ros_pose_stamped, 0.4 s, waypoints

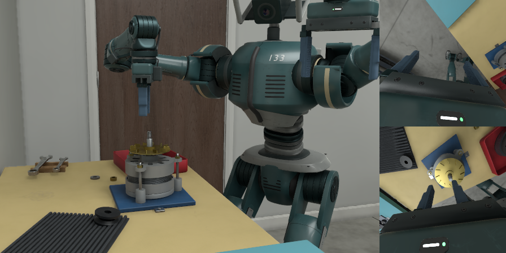R 444 -147 243, 1 0 -100, -80 -60 0, 44. L 455 352 356, 0 0 -100, 0 -100 0, 110. Base. Camera 1206 612 381, -77 -61 -17, -62 78 1
right_pose: {position: {x: 0.4438, y: -0.1472, z: 0.2435}, orientation: {x: 0.896, y: -0.445, z: 0.004, w: 0.000}}
right_gripper: {position: 0.0445}
left_pose: {position: {x: 0.4547, y: 0.3522, z: 0.3563}, orientation: {x: 1.000, y: 0.001, z: 0.000, w: 0.000}}
left_gripper: {position: 0.1100}
base: {forward: 0.0000, left: 0.0000, turn_left: 0.000}

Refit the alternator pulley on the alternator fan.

right_pose: {position: {x: 0.5655, y: -0.1130, z: 0.1506}, orientation: {x: 0.886, y: -0.463, z: 0.004, w: -0.003}}
left_pose: {position: {x: 0.4550, y: 0.3522, z: 0.3562}, orientation: {x: 1.000, y: 0.001, z: 0.000, w: 0.000}}
base: {forward: -0.0001, left: 0.0000, turn_left: 0.000}
